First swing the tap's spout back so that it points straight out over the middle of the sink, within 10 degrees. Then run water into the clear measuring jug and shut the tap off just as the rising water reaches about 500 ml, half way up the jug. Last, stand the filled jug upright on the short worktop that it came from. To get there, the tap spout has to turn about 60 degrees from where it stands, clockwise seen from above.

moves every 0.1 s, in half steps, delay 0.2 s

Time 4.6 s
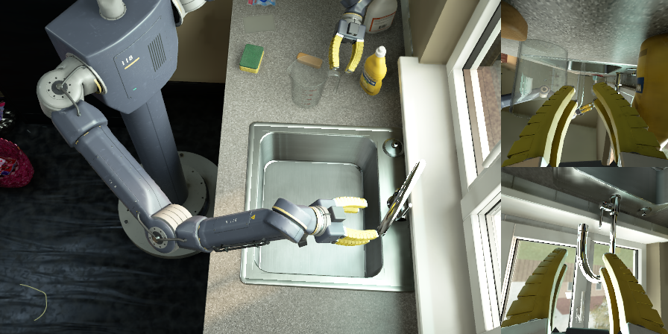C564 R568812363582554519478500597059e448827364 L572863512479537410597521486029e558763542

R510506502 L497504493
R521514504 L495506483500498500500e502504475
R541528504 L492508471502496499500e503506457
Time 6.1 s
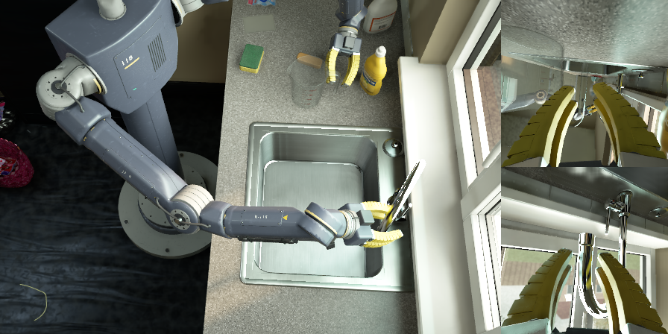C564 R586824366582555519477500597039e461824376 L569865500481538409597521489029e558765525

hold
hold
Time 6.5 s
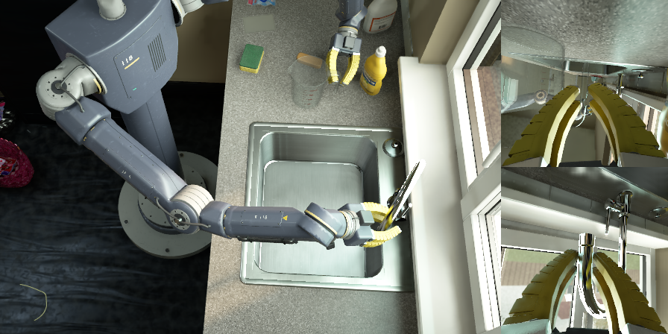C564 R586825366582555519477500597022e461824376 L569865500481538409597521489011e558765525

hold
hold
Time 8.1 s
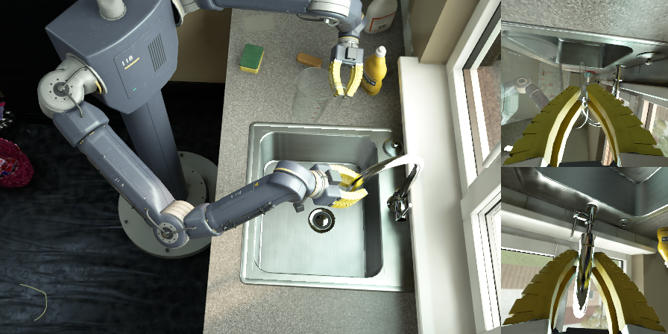C564 R567825393577561519473504596021e451837371 L570856479489537408597523498006e549763494

R493502560498496505500 L510504408498494501500
R496500541498496505523 L511502410498494501500e445542402
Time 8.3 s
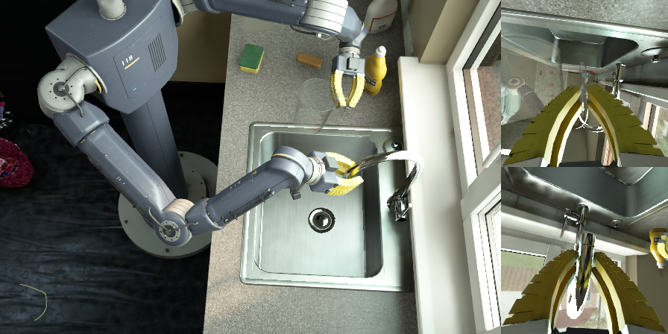C564 R565825401576562519473504596021e452837372 L571857470491538408597522500006e545766485

R497500519 L510504408500494500500e437550399
R496500506 L510504406500494500500
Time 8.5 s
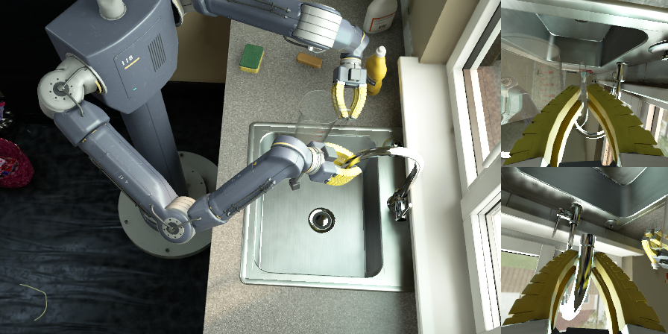C564 R565825407575564519471505596021e453837374 L572857460493537407597523502006e541768476

R488500497 L510502408500494500500
R473500492 L511504410500494500500
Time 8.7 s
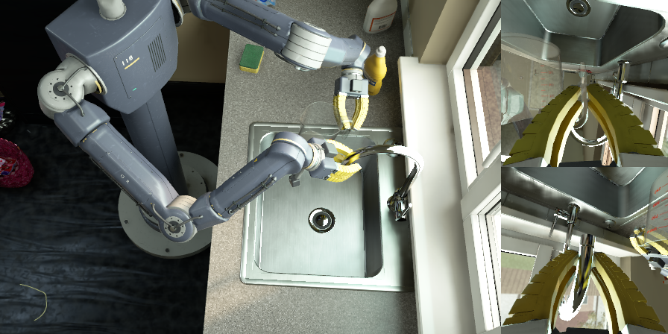C564 R565825409574564519471505596021e454836375 L573858451494538408597522503006e534773465

R449498478 L513510414500494500500
R436502467 L516518421498494501500
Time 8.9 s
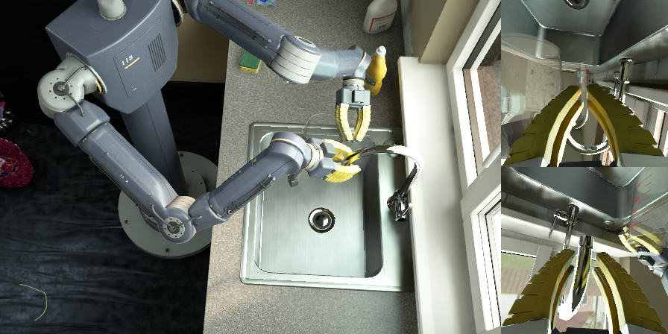C564 R563825408574565520471505595040e454837374 L574858441496538407597522505006e528777457

R446508441 L518526431500494500500
R472514416 L518534442500494500500
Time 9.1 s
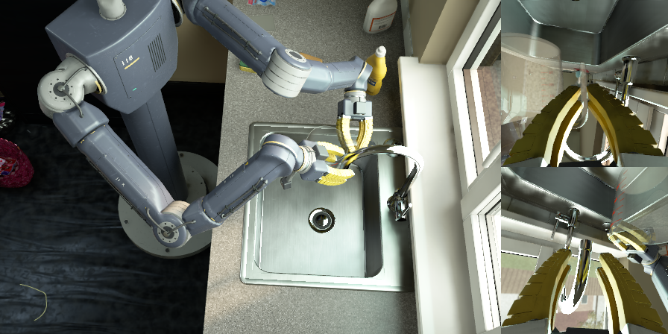C564 R557825406574564520471505596045e450838371 L575859433497538407597523506006e522782451

R503520401502502499500 L521540454
R529526405505504496487 L523544462500496500500
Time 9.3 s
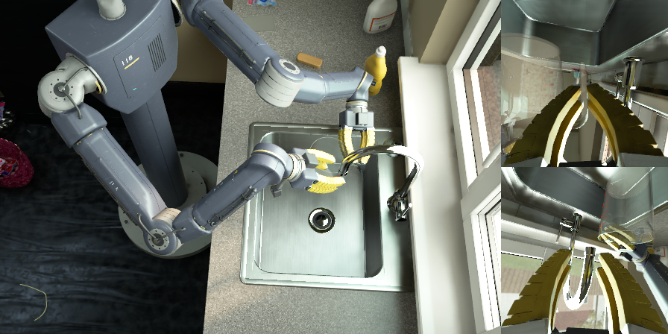C564 R552826399574564520471505596045e444839367 L577862425499538407597523508006e518787447

R560532433508508492500 L524546466500496500500
R584534463510514487500 L521544469
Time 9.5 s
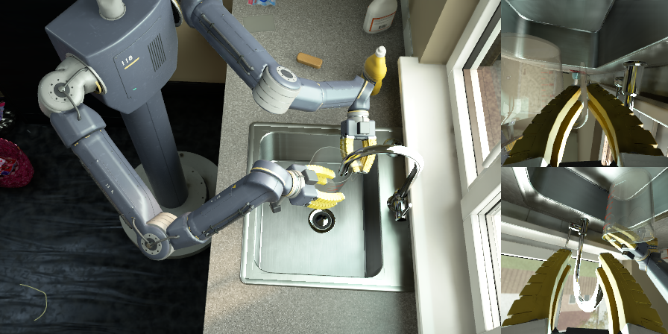C564 R553828389574564520471504596045e441840364 L579866421499537407597523509006e516793446

R602532493513518484500 L517532479
R605532507514520481500 L512520488
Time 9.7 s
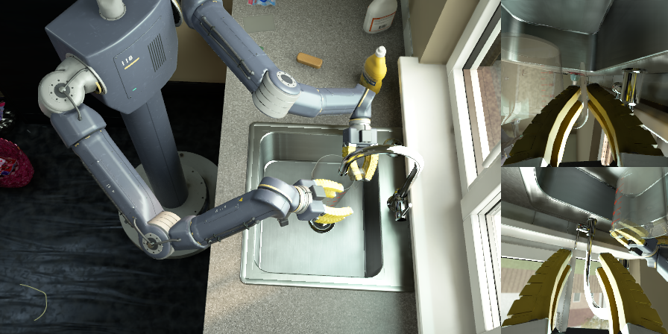C564 R560832383577561520474501597044e441842365 L581871417500537407597522509006e516797446

R605530516515520480500 L507510497500498500500
R604532518515520480500
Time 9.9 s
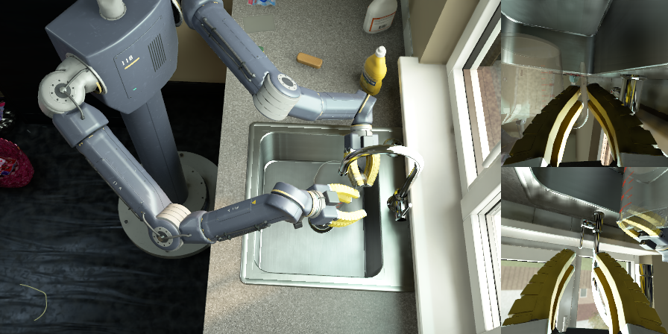C564 R570835382581556518480498598033e446845372 L582874415501537407597522510006e516801446

R599530518514520483500
R588524517511518484500 L500498500
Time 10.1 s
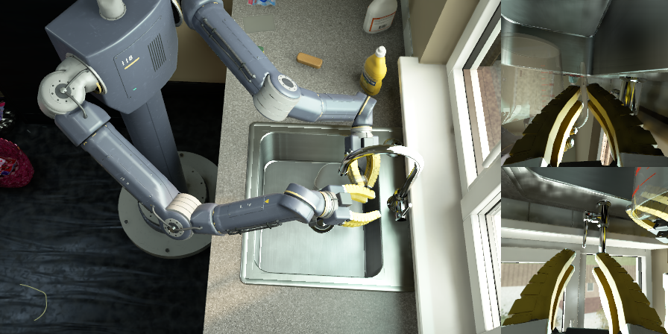C564 R581838383586549516486493599033e452847380 L583875414501537407597522510006e516802446

R564516512508514488500
R541510509505510491500
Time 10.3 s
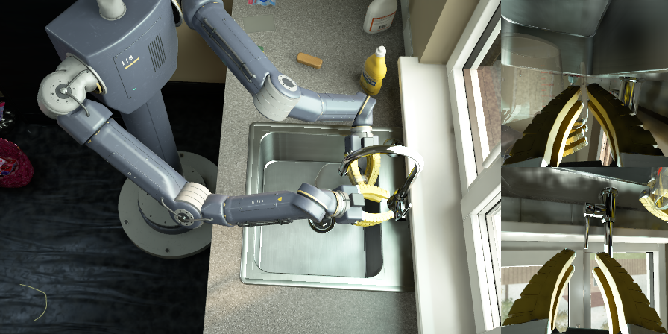C564 R591842385589544513491489599033e458848389 L583875414502537407597522510006e516802446

R519504505
hold
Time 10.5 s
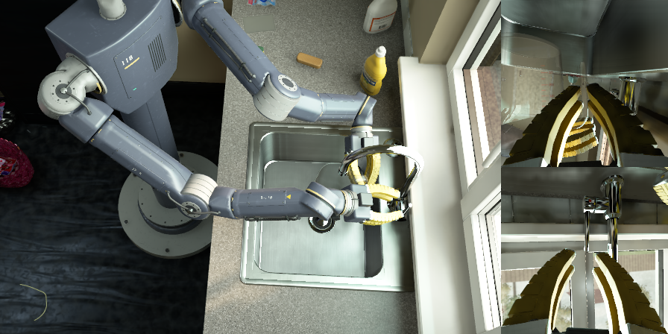C564 R597843386591540510495486599033e462848395 L583875414502537407597522510006e516802446

hold
hold
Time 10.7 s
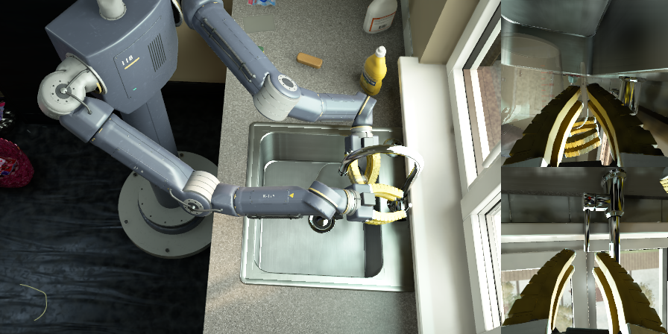C564 R598844386592539509496486599033e464847397 L583875414502537407597522510006e516802446

R510502502500500500497 L501502502
R521506504 L502504504
R535508505 L501506506
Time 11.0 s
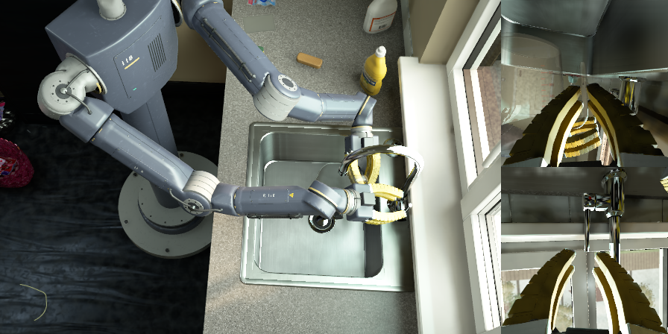C564 R598844386592539509496486599033e464848397 L583875414501537407597522510006e516802446

R545510504 L501508506
R553512507 L501508506
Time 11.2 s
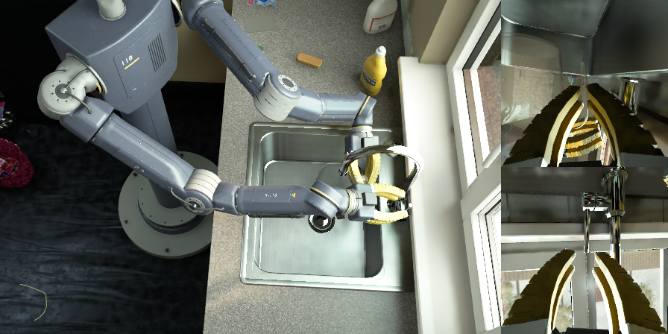C564 R600844387592539509496486599033e465846398 L583876414502537407597522510006e517802446

R551512508500500500468e540430522
R540510507e532434514 L499502503
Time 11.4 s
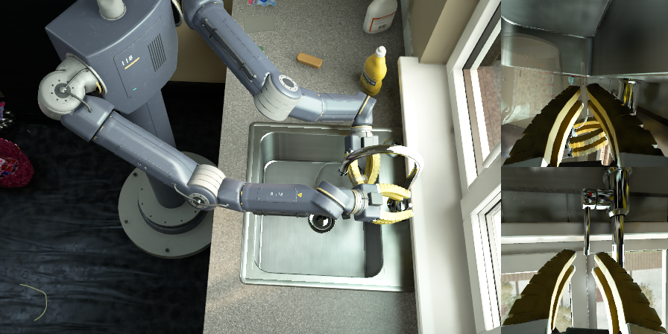C564 R605845387592539509496486599032e469842401 L583876415502537407597522510006e517803447

R527506501500502500500e523448512
R513504501e512472508
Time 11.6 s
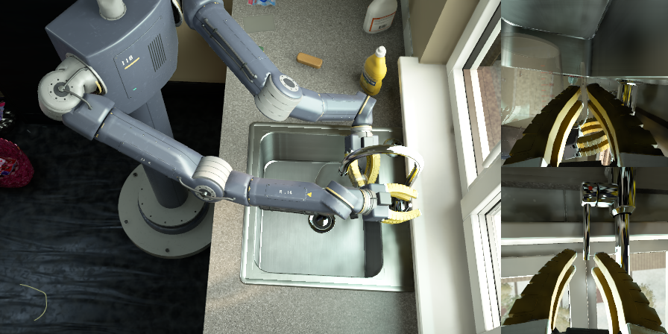C564 R610847388592539510496486599025e473834403 L583877416502537407597522510006e517803447

hold
R493500499499498503500
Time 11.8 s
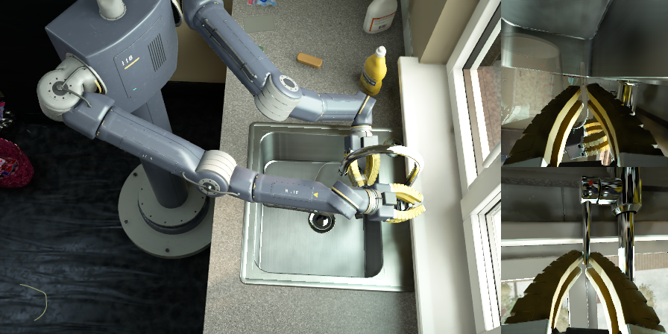C564 R613847388592539509496485599002e476829404 L583877416502537407597522510006e517803447

R482502499499496507500
R464508502497494514500
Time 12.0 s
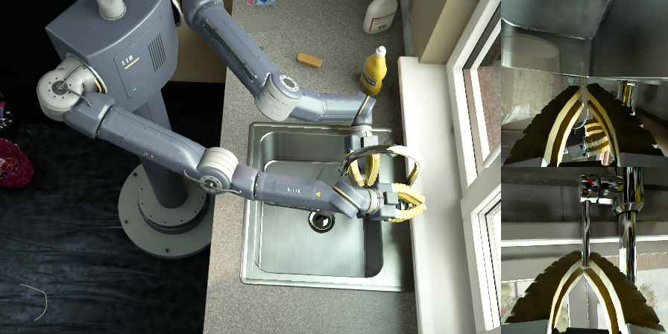C564 R614848388592539509496486599000e476827405 L583877416501537407597522510006e517803447

R451516504495490519500e469530454
R448524505495488524500
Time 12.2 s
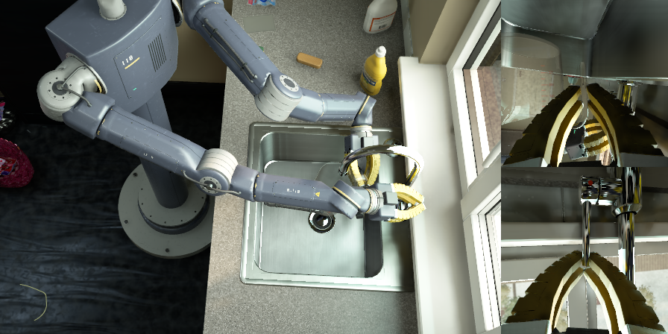C564 R613848388591541510495486599000e476828404 L583877416502537407597522510006e517803447

R450530504495488524500
R460528504497490519500
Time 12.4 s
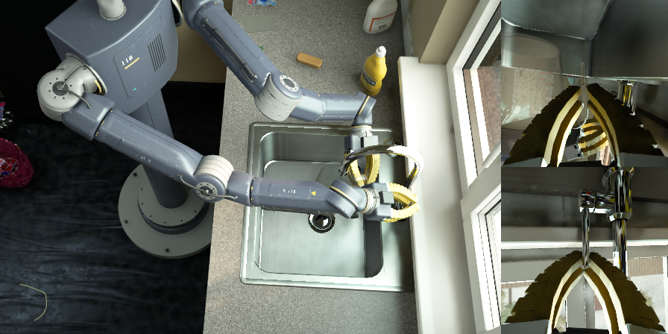C564 R608849389588546512493487599000e473832400 L583877416501537407597522510006e517803447

R476522504497494514500
R488514503
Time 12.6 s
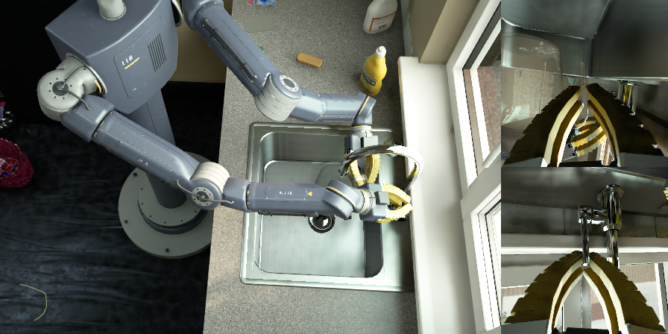C564 R603851389583553514490488599000e470833396 L583877416501537407597522510006e517803447

hold
R496506502 L500498500499500503500
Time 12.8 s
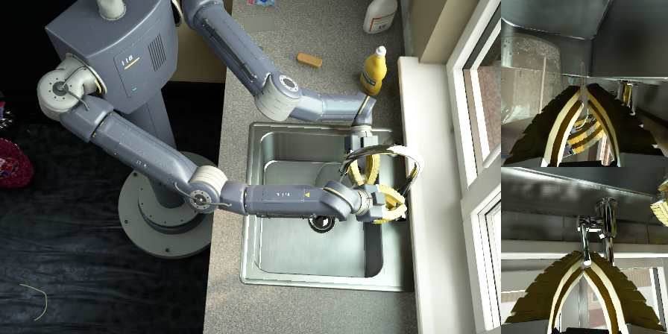C564 R601853389580557516489489599000e469833394 L583877416502537407597522510006e517803447

Le503494503
hold
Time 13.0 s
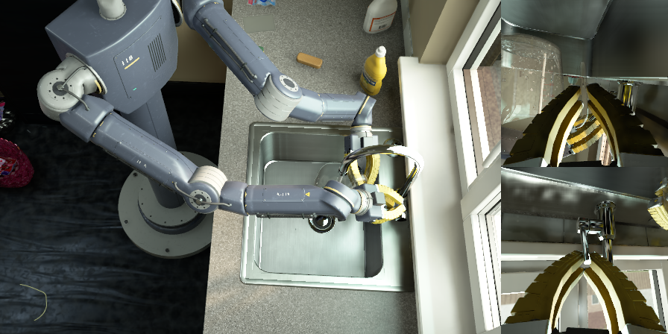C564 R600853390580558516488489599000e469833394 L583877416502537407597522510006e517803447

hold
R500500500500500500500
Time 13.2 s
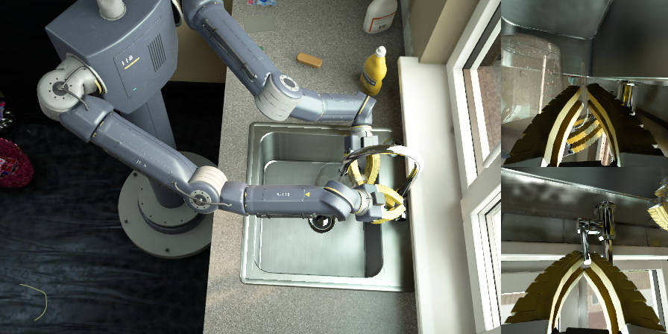C564 R600853390580558516488489599000e469833394 L583877416501537407597523510006e518803447

hold
hold
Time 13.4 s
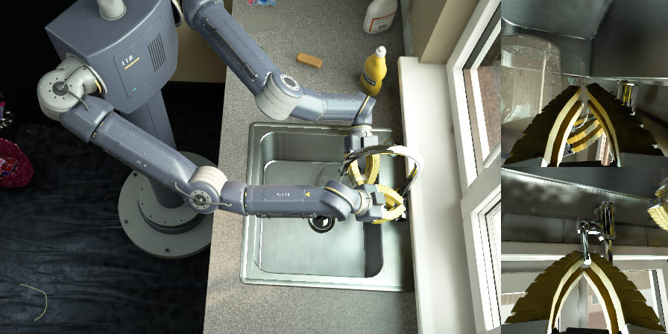C564 R600853390580558516488489599000e469833394 L583877416501537407597522510006e518803447

hold
hold
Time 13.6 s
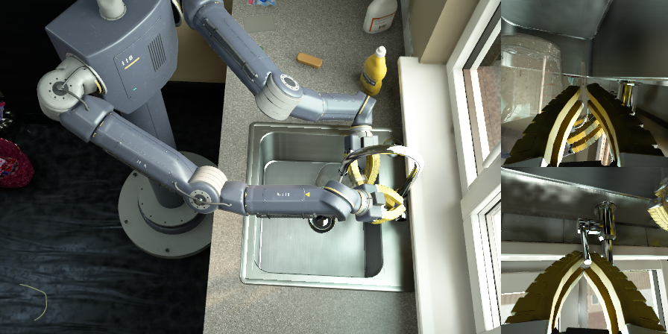C564 R600853389580558516488489599000e469833394 L583877416501537407597522510006e518803447

hold
R500500500500500500526
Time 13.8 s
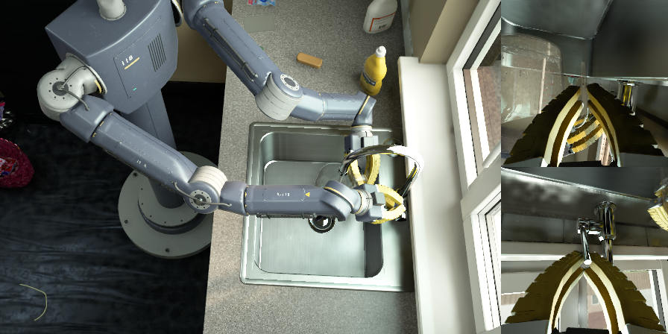C564 R600853389580558516488489599000e469833394 L583877416501537407597522510006e518803447

hold
hold
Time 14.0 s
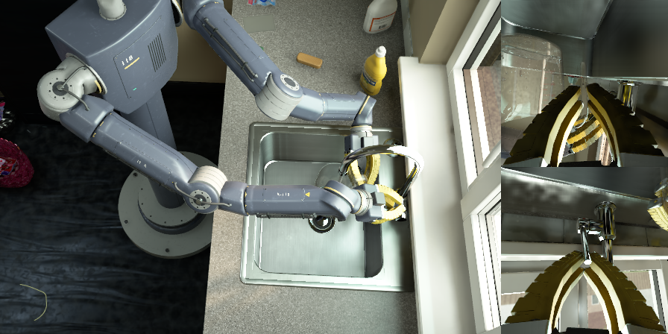C564 R600853389580558516488489599000e469833394 L583877416501537407597522510006e518803447

hold
hold
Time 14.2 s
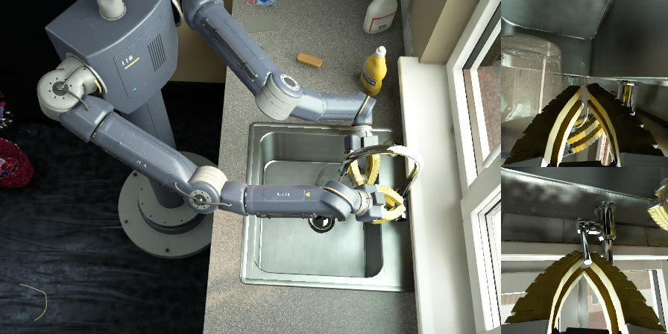C564 R600853389580558516488489599000e469833394 L583877416501537407597522510006e518803447

hold
R498500501
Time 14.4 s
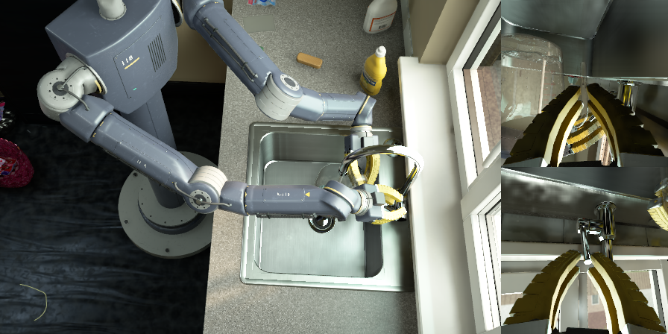C564 R600853389580558516488489599021e469833394 L583877416501537407597522510006e518803447

R489506500
R478514499
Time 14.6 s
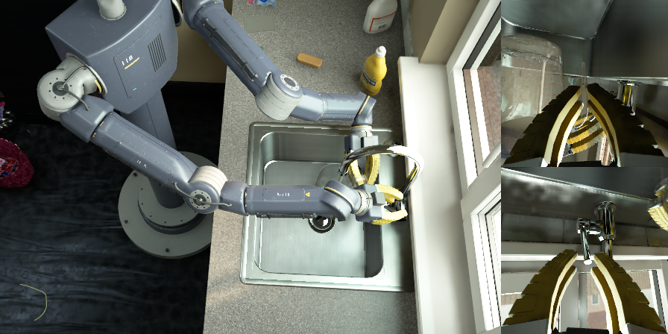C564 R600853389580558516488489599027e469833394 L583877416501537407597522510006e518803447

R460528498
R448534496500498500473
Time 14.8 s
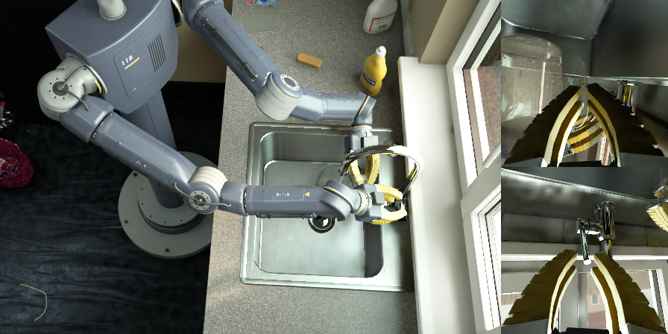C564 R600854390580558516488489599027e469834393 L583877416501537407597522510006e518803447

R451534497
R464522498
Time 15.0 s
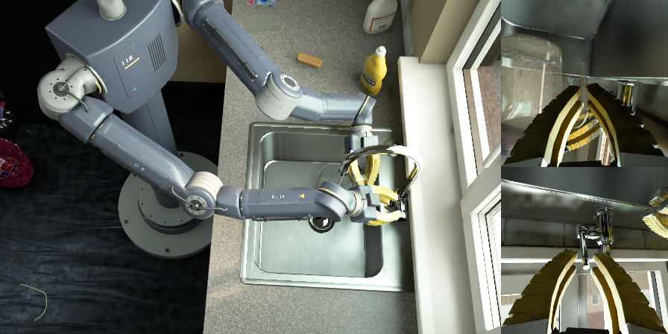C564 R596856389580558515489489599027e465838391 L583877416501537407597522510006e518803447

R481512502
R494504501501500502500
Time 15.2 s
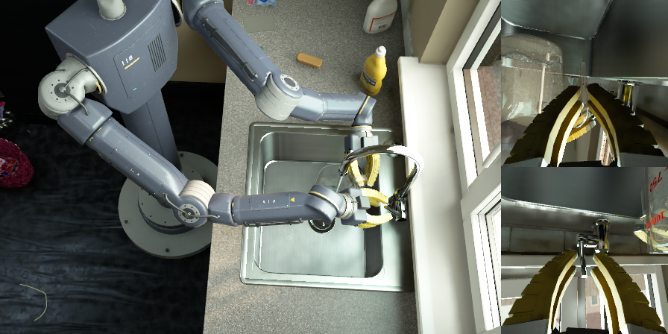C564 R591860389580558516488489599024e460844388 L583877416501537407597522510006e518803447

hold
hold
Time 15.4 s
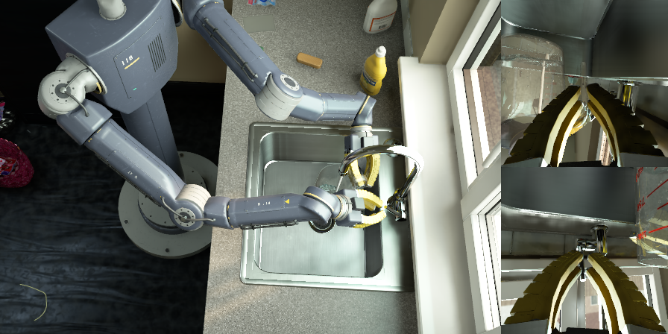C564 R588861389580558516488489599001e458847387 L583877416501537407597522510006e518803447

hold
hold
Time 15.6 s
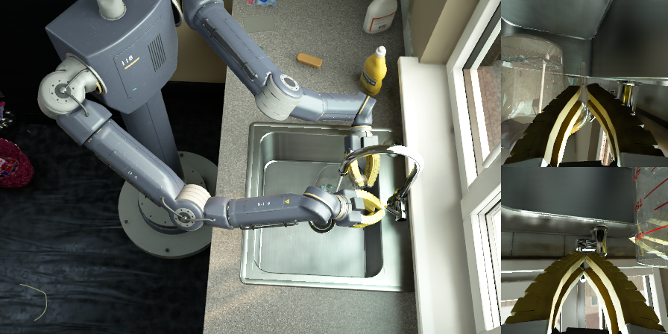C564 R588861389579559516488489599000e458847387 L583877416501537407597522510006e518803447

R500500500
hold
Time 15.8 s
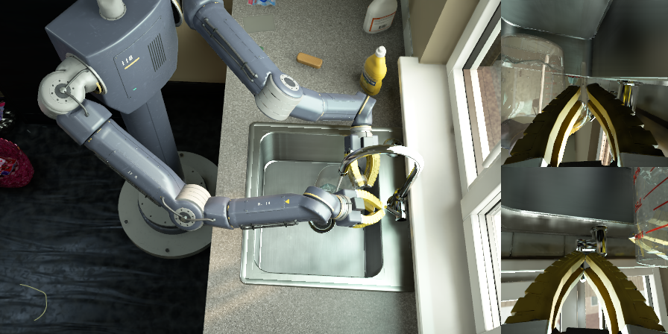C564 R588861389579559516488489599000e458847387 L583877416501537407597522510006e518803447

hold
hold
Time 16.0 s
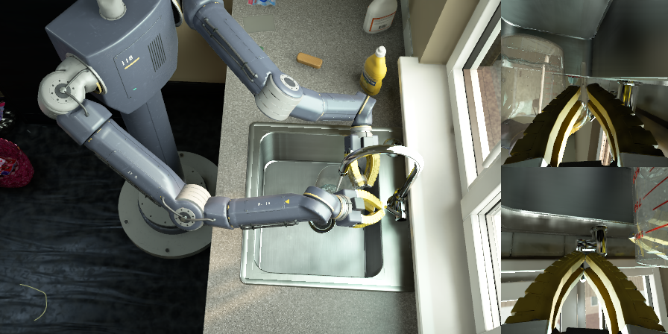C564 R588861389579559516488489599000e458846387 L583877416501537407597522510006e518803447

hold
hold
